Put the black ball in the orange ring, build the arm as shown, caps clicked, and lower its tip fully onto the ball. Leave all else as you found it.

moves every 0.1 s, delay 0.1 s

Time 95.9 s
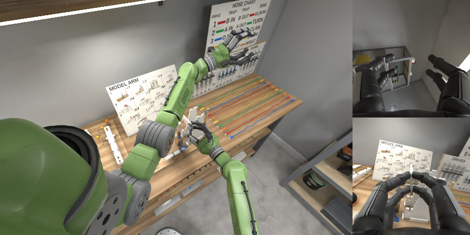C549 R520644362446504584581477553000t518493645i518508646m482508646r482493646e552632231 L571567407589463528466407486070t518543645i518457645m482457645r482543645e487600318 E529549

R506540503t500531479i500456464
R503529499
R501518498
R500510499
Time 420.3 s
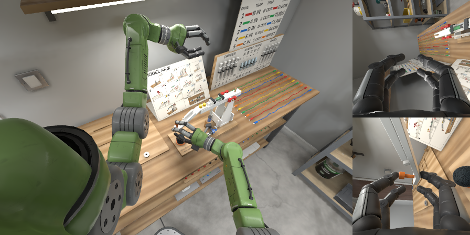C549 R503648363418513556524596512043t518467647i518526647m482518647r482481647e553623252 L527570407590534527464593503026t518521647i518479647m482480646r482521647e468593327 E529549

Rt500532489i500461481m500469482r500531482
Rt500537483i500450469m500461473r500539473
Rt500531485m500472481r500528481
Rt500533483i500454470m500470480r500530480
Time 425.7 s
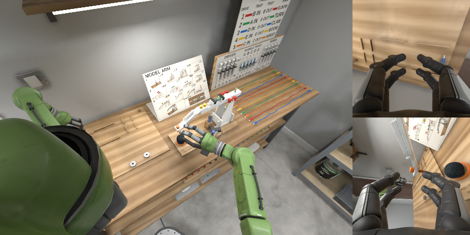C549 R513647357418513556524596512046t518469646i518531646m482531646r482469646e556625246 L377661363521598507421521443023t518519647i518481647m482481647r482519647e421613307 E529549

L454530483495496514500
L459526485496497513500
L473516490497498510500
L488507494499499506500
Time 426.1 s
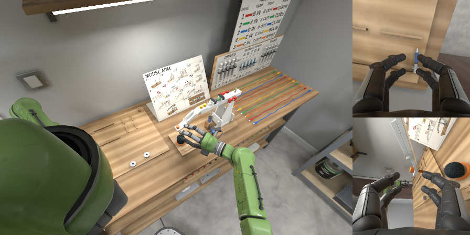C549 R513647357418513556524596512046t518469646i518531646m482531646r482469646e556625246 L358673357504600500422503438023t518519647i518481647m482481647r482519647e416616307 E529549

hold
L499500498
hold
hold
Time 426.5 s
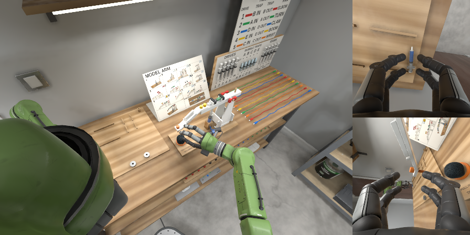C549 R513647357418513556524596512046t518469646i518531646m482531646r482469646e556625246 L356675356501600500422500437023t518519647i518481647m482481647r482519647e415616307 E529549

hold
L500510499
L500522499500502501500
L500526499500503501500
L500523499
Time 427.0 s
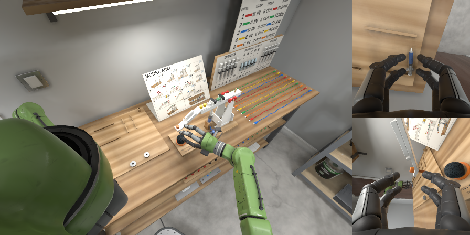C549 R513647357418513556524596512046t518469646i518531646m482531646r482469646e556625246 L356680356500600500421500438023t518519647i518481647m482481647r482519647e415617307 E529549

L500513499501501500500
hold
L501501498r500501500
hold
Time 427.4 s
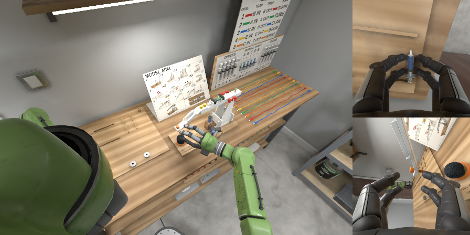C549 R513647357418513556524596512046t518469646i518531646m482531646r482469646e556625246 L355686357500600500420500440023t518519647i518481647m482481646r482519647e415617307 E529549

Lt500497500i500503500m500502500r500497500
Lt500495500i500505500m500505500r500495500
Lt500494500
Lt500494500i500505500m500505500r500495500
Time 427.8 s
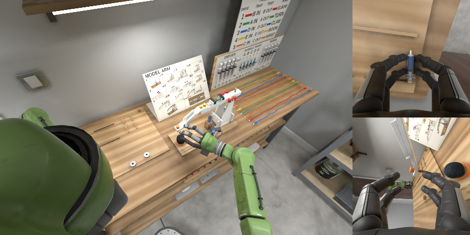C549 R513647357418513556524596512046t518469646i518531646m482531646r482469646e556625247 L355686357500600500420500440017t518516647i518483647m482483647r482516647e415617307 E529549

Lt500494500i500505500m500505500r500495500
L502502498500500500500t500494500i500505500m500505500r500495500
Lt500498499i500502499m500501499r500499499
Lt500496497i500507497m500506497r500494497
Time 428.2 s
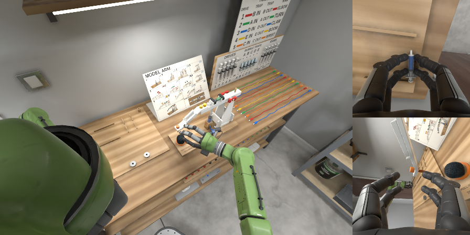C549 R513647357418513556524596512046t518469646i518531646m482531646r482469646e556625247 L355686357500600500420500440010t518512648i518486647m482487647r482513647e415617307 E529549

L502502498t500494497i500510496m500509496r500491496
Li500509497
Lm500508497r500492497
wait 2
R520486497510501491500 L502485499
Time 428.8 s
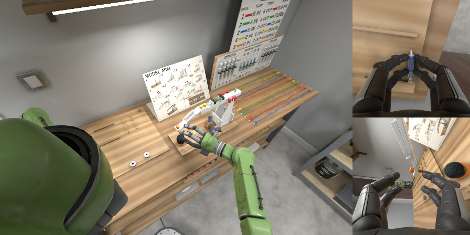C549 R513647357418513556524596512046t518469646i518531646m482531646r482469646e556625246 L355686357500600500420500440009t518512647i518487646m482487646r482512646e415617307 E529549

R540473495521502482500 L505469500500499499500
R548468494524502478500 L521463504500497497500
R548469494524502477500 L541469507498494494500
R549468495524501477500 L553474510497493492500
